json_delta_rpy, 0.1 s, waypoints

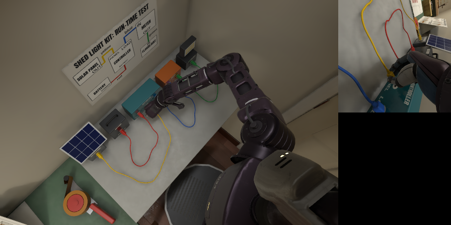R 452 -264 50, 34 -30 -89, 28 94 -21, 9, tips 13 28 104, 20 50 105, 5 50 105, -8 36 47, -18 35 43. Base. Camera 227 45 1075, 14 -30 -94, -91 -41 0

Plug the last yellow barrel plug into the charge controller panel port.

{"arm": {"position": {"x": 5.2, "y": -5.3, "z": -2.6}, "rotation": {"roll": 0.0, "pitch": -0.2, "yaw": 0.5}, "grip": 0.00, "thumb": {"thumb_x": 2.4, "thumb_y": 15.9, "thumb_z": -5.9}, "index": {"index_x": -1.3, "index_y": -7.8, "index_z": -2.9}, "middle": {"middle_x": 0.1, "middle_y": -8.2, "middle_z": -3.3}, "ring": {"ring_x": -0.1, "ring_y": -0.6, "ring_z": 0.5}, "little": {"little_x": 0.6, "little_y": -0.9, "little_z": 0.9}}, "base": {"forward": 0.0, "left": 0.1, "turn_left": 0.0}}
